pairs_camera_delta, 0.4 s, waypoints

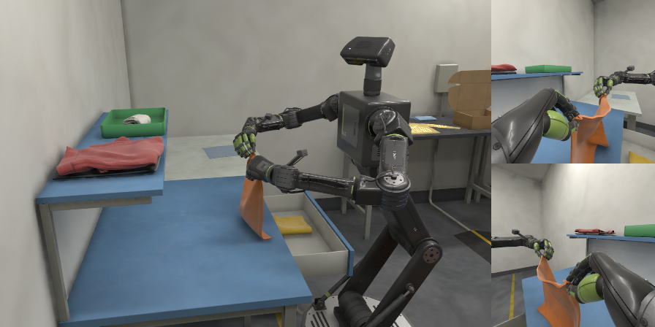R 23 -43 1699, 25 82 -52, -61 -29 -74, 2, tips 14 39 125, 21 55 126, 3 56 125, -13 50 122, -28 51 109. L 56 31 1476, 1 33 94, 75 62 -22, 1, tips 14 -42 123, 21 -58 125, 4 -58 125, -13 -52 121, -28 -54 109. Base. Camera 1574, -1 -95 -31

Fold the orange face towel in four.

R: position x=+8 y=-40 z=-13 rotation rx=-4.5 ry=+9.7 rz=-5.3 grip=-2 thumb thumb_x=+1 thumb_y=+2 thumb_z=-1 index index_x=+0 index_y=-2 index_z=-1 middle middle_x=+0 middle_y=+0 middle_z=+0 ring ring_x=+0 ring_y=+0 ring_z=+0 little little_x=+0 little_y=+0 little_z=+0 | L: position x=+8 y=-39 z=-11 rotation rx=+6.5 ry=-4.6 rz=-8.8 grip=-1 thumb thumb_x=+3 thumb_y=-10 thumb_z=-4 index index_x=-1 index_y=+9 index_z=-3 middle middle_x=+0 middle_y=+4 middle_z=-1 ring ring_x=+0 ring_y=+0 ring_z=+0 little little_x=+0 little_y=+0 little_z=+0 | base forward=+0 left=+0 turn_left=+0.0
